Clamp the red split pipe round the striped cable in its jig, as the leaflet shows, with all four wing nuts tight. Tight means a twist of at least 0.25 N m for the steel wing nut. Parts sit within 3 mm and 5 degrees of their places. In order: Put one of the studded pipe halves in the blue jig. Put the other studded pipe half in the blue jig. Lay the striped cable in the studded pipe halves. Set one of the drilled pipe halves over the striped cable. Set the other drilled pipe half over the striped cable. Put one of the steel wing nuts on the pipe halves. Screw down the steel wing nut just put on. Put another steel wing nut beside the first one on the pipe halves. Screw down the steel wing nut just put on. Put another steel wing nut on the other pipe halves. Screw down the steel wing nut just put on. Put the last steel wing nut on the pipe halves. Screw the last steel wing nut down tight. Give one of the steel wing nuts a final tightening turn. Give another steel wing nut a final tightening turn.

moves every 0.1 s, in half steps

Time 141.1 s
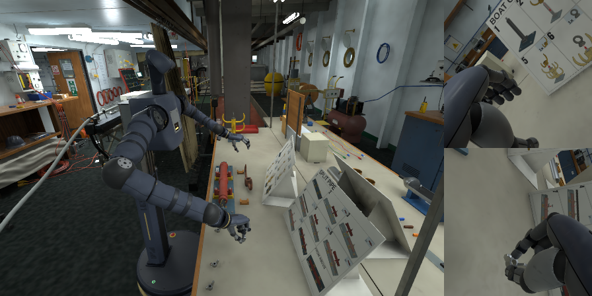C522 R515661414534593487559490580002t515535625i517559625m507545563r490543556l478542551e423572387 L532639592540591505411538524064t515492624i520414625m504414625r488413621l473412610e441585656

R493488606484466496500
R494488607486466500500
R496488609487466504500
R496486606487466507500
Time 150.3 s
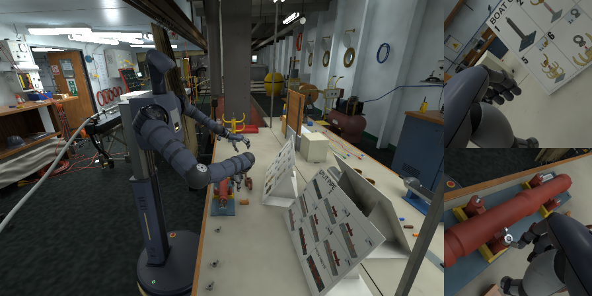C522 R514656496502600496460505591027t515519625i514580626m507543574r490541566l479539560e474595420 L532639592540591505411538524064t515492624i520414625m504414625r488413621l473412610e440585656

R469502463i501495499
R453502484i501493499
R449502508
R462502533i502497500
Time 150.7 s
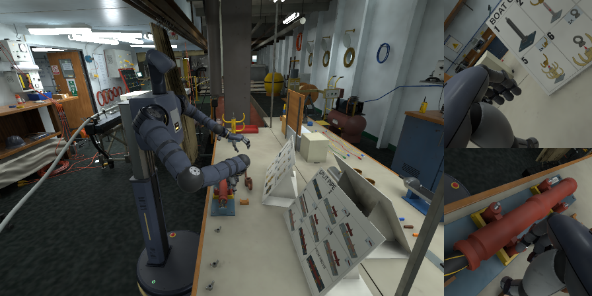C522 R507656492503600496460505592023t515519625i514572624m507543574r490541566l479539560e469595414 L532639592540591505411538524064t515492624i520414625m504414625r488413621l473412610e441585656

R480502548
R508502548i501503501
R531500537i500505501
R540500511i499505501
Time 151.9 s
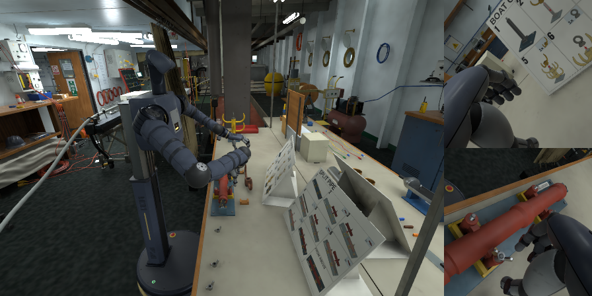C522 R509650501502600496460505591025t515519625i515574626m507543574r490541566l479539560e475594420 L532639592540591505411538524064t515492624i520414625m504414625r488413621l473412610e441585656

hold
hold
hold
R494502483500498494500t499505500i500495500
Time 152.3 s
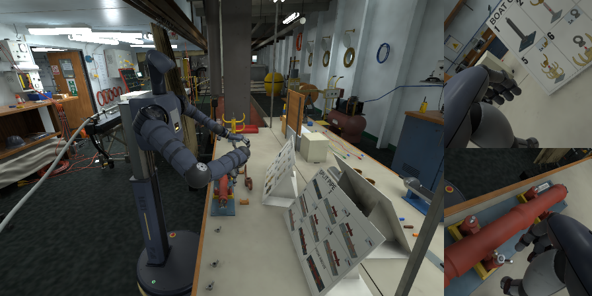C522 R509650501503600496459505591025t515519625i515575626m507543574r490541566l479539560e475594420 L532639592540591505411538524064t515492624i520414625m504414625r488413621l473412610e441585656

R489502463501496490500t500505499i501493499r500500499
R482502436503494483500t501514497i502484497m500500498r500500497l500501498
R476504414503492477500t500503499i500495499m499500500r500500499l501500500
R467506394503488477500t501508498i501492498m500500498r500500498l500500498
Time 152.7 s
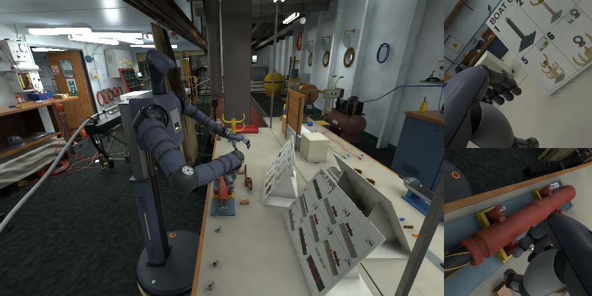C522 R505651486517599498456510589010t516529623i516563624m506543573r490541565l479539559e465591408 L532639592540591505411538524064t515492624i520414625m504414625r488413621l473412610e441585656

R465508380501486482500t499495501i499507501m500500502r500500502l500500501
R466508376499486490500i499506501m500500501
R469508376499488501500t499494502
R472512376499488513500e450458467
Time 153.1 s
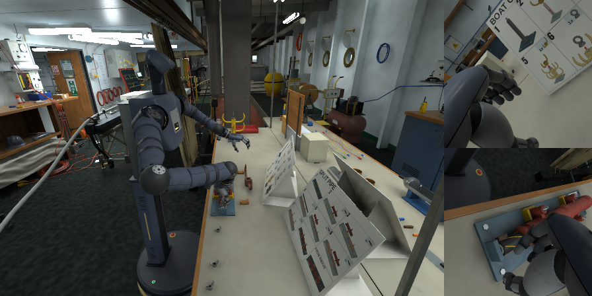C522 R498653458522598500448512584017t515524624i515569625m506543574r490541566l478539560e446583394 L532639592540591505411538524064t515492624i520414625m504414625r488413621l473412610e441585656

R473520380497486523500
R480536398497488528500
R487552425499490530500
R493548462499492521500
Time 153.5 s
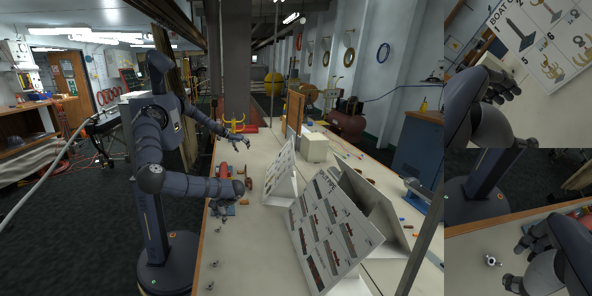C522 R493661438503600501439501579017t515524625i515569625m506543574r490541566l478539560e443581393 L532639592540591505411538524064t515492624i520414625m504414625r488413621l473412610e441585656

R499536490499496510500
R500520500
hold
hold
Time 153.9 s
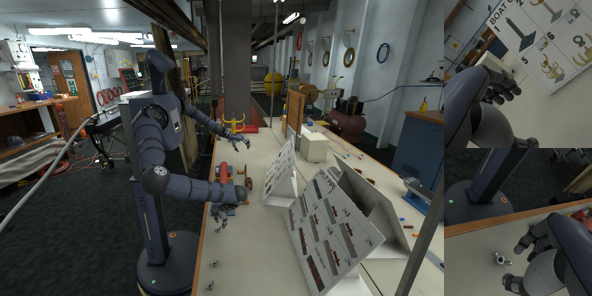C522 R493665438500600500438500579017t515524625i515569625m506543574r490541566l478539560e446584395 L532639592540591505411538524064t515492624i520414625m504414625r488413621l473412610e441585656

hold
hold
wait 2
R501498501
hold
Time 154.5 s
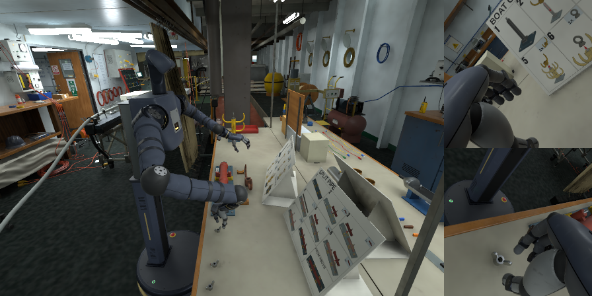C522 R493665438500600500438500579017t515524625i515569625m506543574r490541566l478539560e446584395 L532639592540591505411538524064t515492624i520414625m504414625r488413621l473412610e441585656

hold
hold
R490508501
R480518503
R484530501
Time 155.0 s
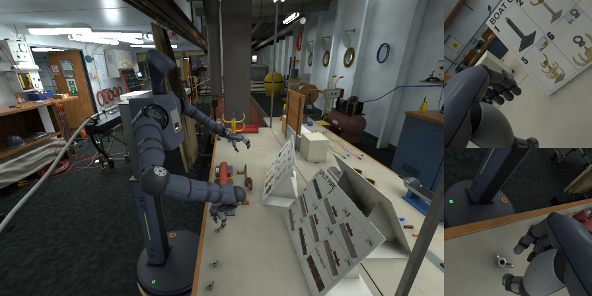C522 R491667438500600500438500579017t515524625i515569625m506543574r490541566l478539560e445584395 L532639592540591505411538524064t515492624i520414625m504414625r488413621l473412610e441585656

R494536500
R497534500
R500524500
R499512501
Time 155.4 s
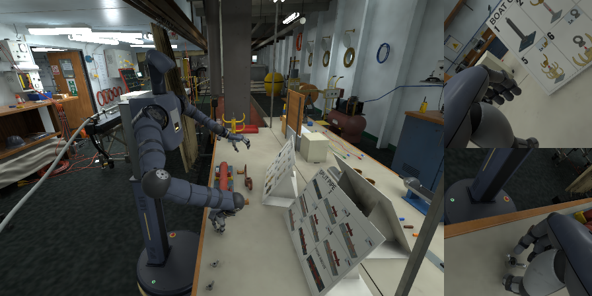C522 R490674438500600500438500579017t515524625i515569625m506543574r490541566l478539560e446587396 L532639592540591505411538524064t515492624i520414625m504414625r488413621l473412610e441585656

hold
Rt500506500i500497500
Rt500507500i500496500
Ri500496500
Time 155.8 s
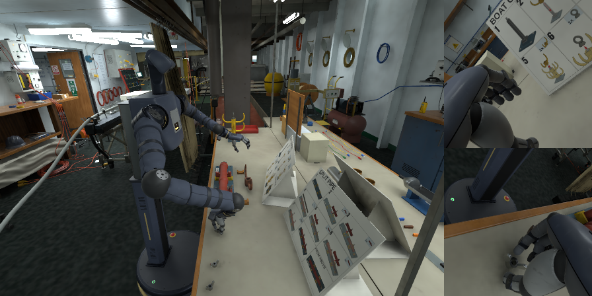C522 R490674438500600500438500579013t515527625i515567625m506543574r490541566l478539560e445587396 L532639592540591505411538524064t515492624i520414625m504414625r488413621l473412610e441585656

Rt500506499i500495500
R500502500t500506499i500496500
Ri500495500
Rt500504500i500495500
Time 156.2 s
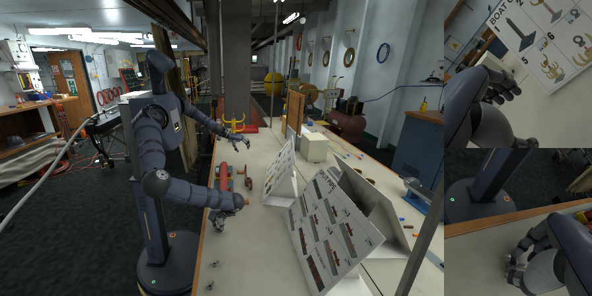C522 R490674439500600500438500579005t515533624i515563626m506543574r490541566l478539560e445587396 L532639592540591505411538524064t515492624i520414625m504414625r488413621l473412610e441585656

Ri500495500
Rt500501500i501494500
Rt501502499i501495498r500500499
Rt501507498i501492497m500500498r500500498l501500498
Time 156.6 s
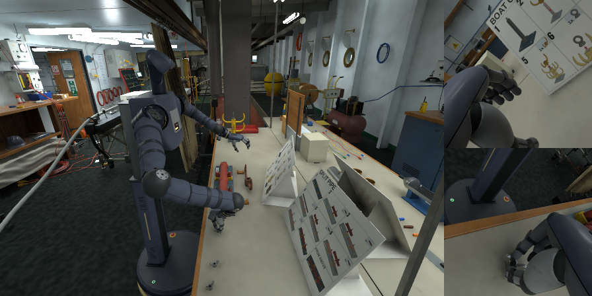C522 R490674439500600500438500579003t515534624i516560626m506543574r490541566l478539560e445587396 L532639592540591505411538524064t515492624i520414625m504414625r488413621l473412610e441585656

Rt502512496i502489495m500500497r500500497
Rt501512496i501490497r500500497l501500497
Ri502490497m500500497r500500497 L500500500
Rm500500497r500500497l501500498
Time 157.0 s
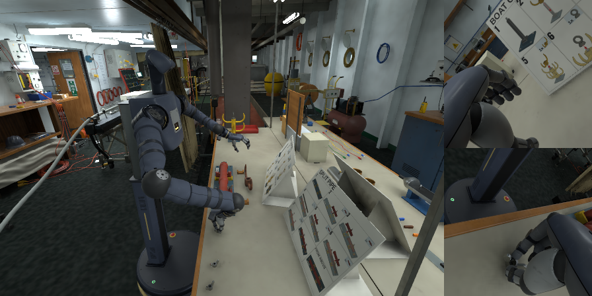C522 R490674438500600500438500579001t515535624i516559625m506544571r490540562l479539556e445588396 L532639592540591505411538524064t515492624i520414625m504414625r488413621l473412610e441585656

Rm500500497r500500497l500500498
hold
R500500500m500500497r500500497l500500498
R500490500
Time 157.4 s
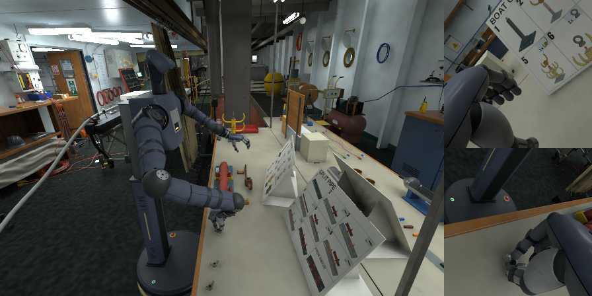C522 R490674439500600500438500579001t515535624i516559625m506544567r490540559l479539554e446588396 L532639592540591505411538524064t515492624i520414625m504414625r488413621l473412610e441585656

R500478500m500500497r500501497l500501498
R500458508500502494500
R497444523501504487500m500500497l500501498
R497442554503506480500
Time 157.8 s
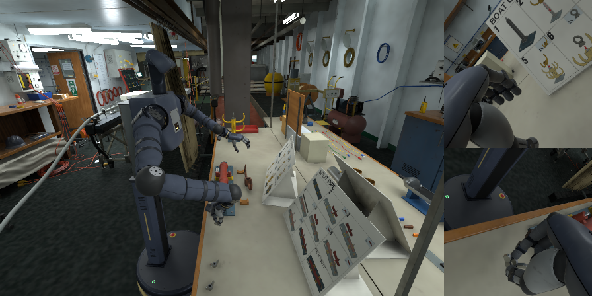C522 R490664442507600500440504580001t515535624i516559625m506544564r490541557l478541552e442583393 L532639592540591505411538524064t515492624i520414625m504414625r488413621l473412610e441585656

R497448585503508475500t502510497m500501498r499501499l500501499e484476487
R499460606503510477500e500492497
R499470617503512483500e518514510
R500478624504512493500r500501499e541530524
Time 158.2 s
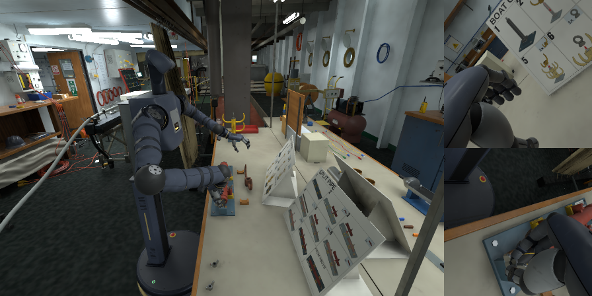C522 R490656466522598500448511585002t516535624i516559625m506545563r490542556l478541551e442582393 L532639592540591505411538524064t515492624i520414625m504414625r488413621l473412610e441585656

R501480623503510503500
R504480623501510513500
R504480620501512521500
R506484607501510524500
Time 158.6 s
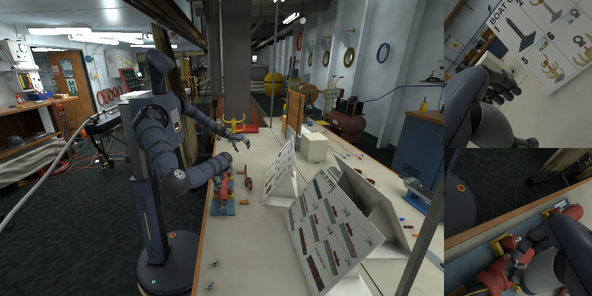C522 R491652493510599500454505589002t516535624i516559625m506545563r490543556l478541551e458592404 L532639592540591505411538524064t515492624i520414625m504414625r488413621l473412610e441585656

R504492592500508523500
R503502559500506517500
R500508528
R499508507500502503500
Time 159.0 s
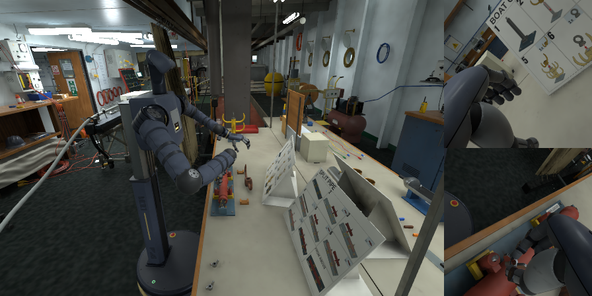C522 R491652504500600500457500590002t516535624i516559625m506545563r490543556l478541551e467597415 L532639592540591505411538524064t515492624i520414625m504414625r488413621l473412610e441585656

R499504501501500501500
hold
hold
hold
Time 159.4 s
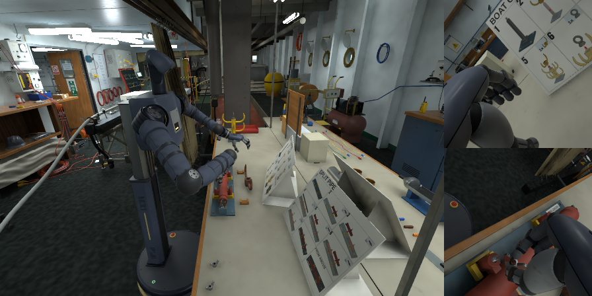C522 R491653504499600500457500590002t516535624i516559625m506545563r490543556l478541551e467598415 L532639592540591505411538524064t515492624i520414625m504414625r488413621l473412610e441585656

R496500499
R490502496
R490504496
R489504497
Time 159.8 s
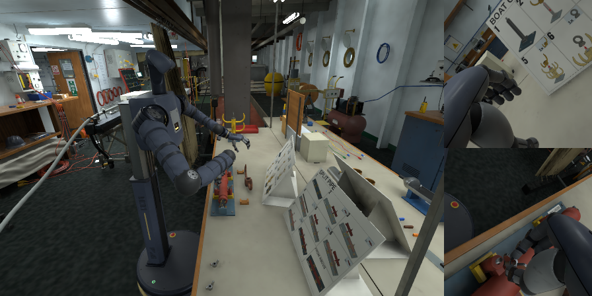C522 R489653504500600500457500590002t516535624i516559625m506545563r490543556l478541551e466598414 L532639592540591505411538524064t515492624i520414625m504414625r488413621l473412610e441585656

R489504497499500499500
R489506497
R490506499
R493506499
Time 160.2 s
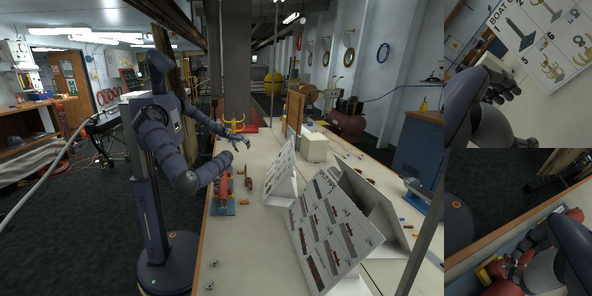C522 R487654503500600500457501590002t516535624i516559625m506545563r490543556l478541551e465598413 L532639592540591505411538524064t515492624i520414625m504414625r488413621l473412610e441585656

R499508499
R500510500
R500512500
R500510500
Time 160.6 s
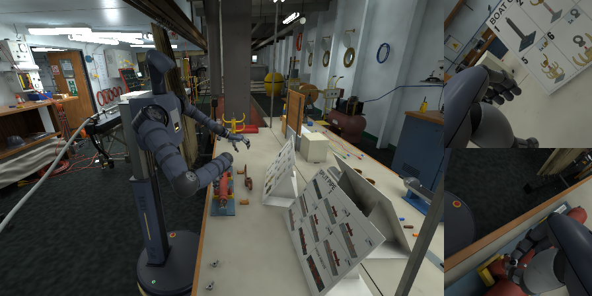C522 R487657503500600500457500590002t516535624i516559625m506545563r490543556l478541551e464599414 L532639592540591505411538524064t515492624i520414625m504414625r488413621l473412610e441585656

R500506500
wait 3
Rt500505499i500495499
Rt499500500i500499500
Rt500499500i500501500
Rt500497500i500503500
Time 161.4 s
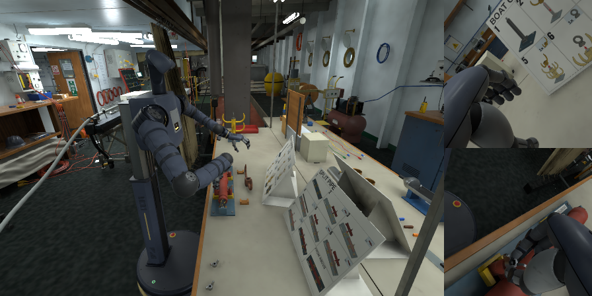C522 R487657503500600500457500590004t516533624i516561626m506545563r490543556l478541551e464599414 L532639592540591505411538524064t515492624i520414625m504414625r488413621l473412610e441585656

Rt500496500i500504500
Rt500492500i500508500m500500502r500499502l500499502
Rt500488500i500512500m500497504r500497503l500499504
Ri499510499m500499507r500498506l500499503
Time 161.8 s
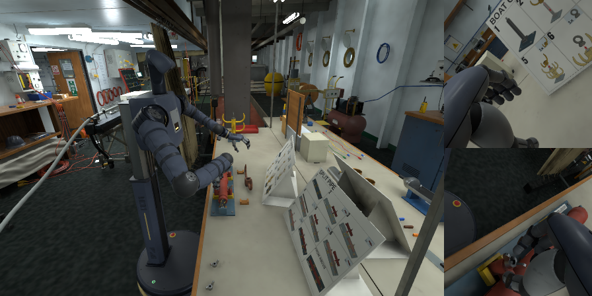C522 R487657503500600500457501590018t516524624i516571626m506543566r490541558l478540554e464599414 L532639592540591505411538524064t515492624i520414625m504414625r488413621l473412610e441585656

Rm500500506r500499504l501499505
Ri499502500m500500506r500500503
Rm500500505r500500502l501499504
Rt500499500r500500502
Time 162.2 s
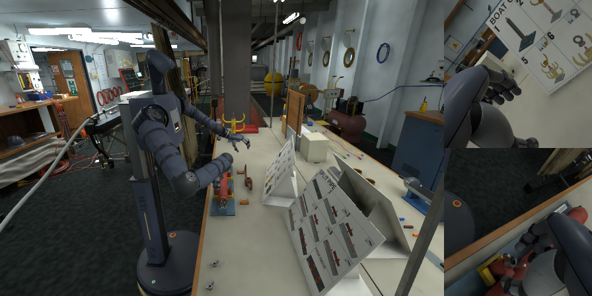C522 R487657503500600500457501590024t516520624i515575626m506543573r490540563l479539558e464599414 L532639592540591505411538524064t515492624i520414625m504414625r488413621l473412610e441585656

R500496497499500499500r500500502
R499488496493500496500r500500502l500500501
R511488494493500496500r500500502
R534494494496500499500e521488507
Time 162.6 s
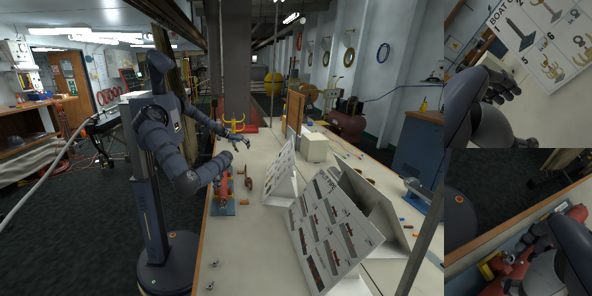C522 R489655502502600496457505590024t515520624i515575626m506543574r490540565l478539559e465598414 L532639592540591505411538524064t515492624i520414625m504414625r488413621l473412610e441585656

R542498483
R535500467
R513502456
R489502452i500496499
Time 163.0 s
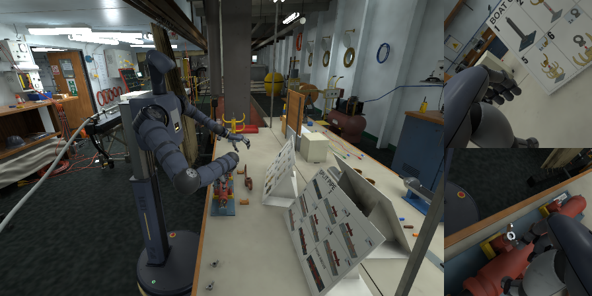C522 R494655495502600495457505590026t515520624i514578626m506543574r490540566l478539560e466596412 L532639592540591505411538524064t515492624i520414625m504414625r488413621l473412610e441585656

R466500466
R455500486i501494499
R453502510
R462502533
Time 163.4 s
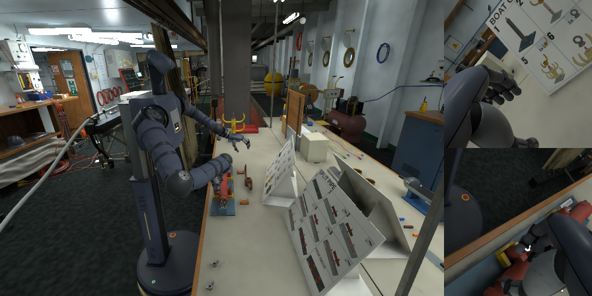C522 R486655493502600495457505590022t515519624i515570624m506543574r490540566l478539560e460595407 L532639592540591505411538524064t515492624i520414625m504414625r488413621l473412610e441585656

R483502548i501502501
R510502549i500504501
R533500535i500506501
R547500516i499506501
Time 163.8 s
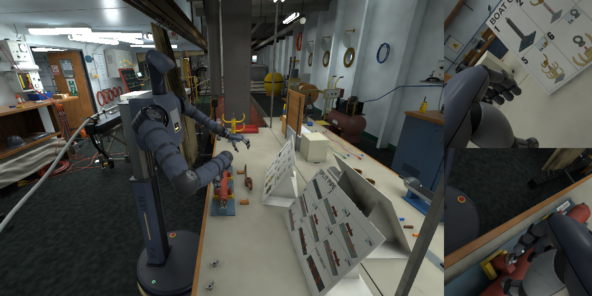C522 R489656502502600495457505590023t515520624i516573625m506543574r490540566l478539560e465598413 L532639592540591505411538524064t515492624i520414625m504414625r488413621l473412610e441585656

R545500492i499506501
R535500467i499502500
R514500455i499499500
R489500452i499496499
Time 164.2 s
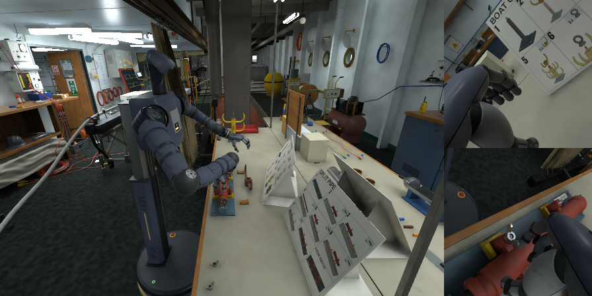C522 R494656495502600496457505590028t515519624i514581626m506543574r490540566l478539560e465596412 L532639592540591505411538524064t515492624i520414625m504414625r488413621l473412610e441585656

R466500466i500494499
R453500487i501492499e476488476
R452502511i502493500
R462502533
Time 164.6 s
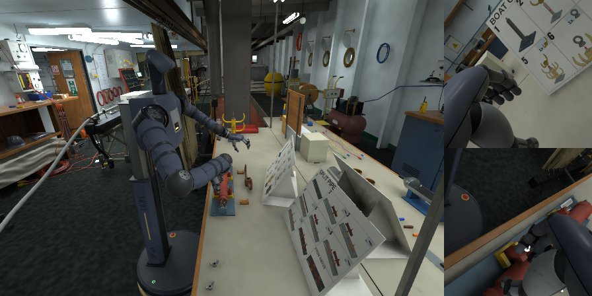C522 R486656494502600495457505590022t515519624i515570625m506543574r490540566l478539560e460594407 L532639592540591505411538524064t515492624i520414625m504414625r488413621l473412610e441585656

R484502547
R510502549i500504501
R533502535i499506501
R547500513i499507501
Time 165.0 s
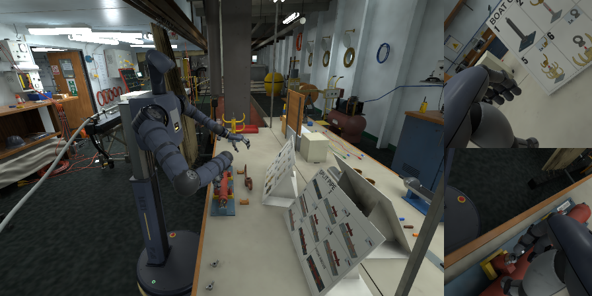C522 R489656502502600495457505590023t515519624i516572626m506543574r490540566l479539560e465598413 L532639592540591505411538524064t515492624i520414625m504414625r488413621l473412610e441585656

R547498487i499506500
R534500466i499502500
R511500455i499499500
R487500453i499496500
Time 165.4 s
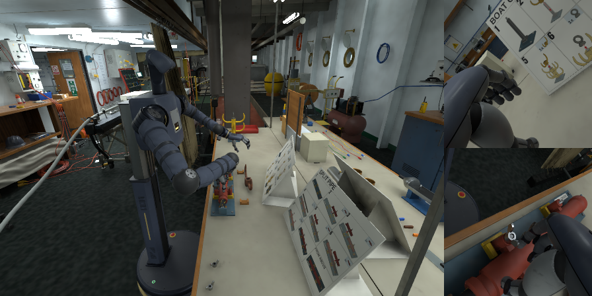C522 R494656495502600496457505590028t515519624i514581626m506543574r490540566l478539560e465596412 L532639592540591505411538524064t515492624i520414625m504414625r488413621l473412610e440585656

R466500469i500494500
R452502489i501492499
R451502513i502493499
R462502535
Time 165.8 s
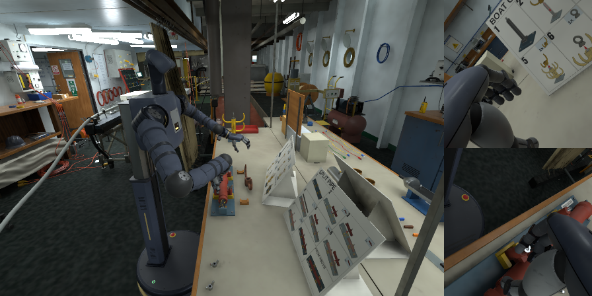C522 R485656494502600495457505590022t515519624i515570624m506543574r490540566l479539560e460595407 L532639592540591505411538524064t515492624i520414625m504414625r488413621l473412610e441585656

R487502549
R514502548i500504501
R535500533i500505501
R547500510i499506501
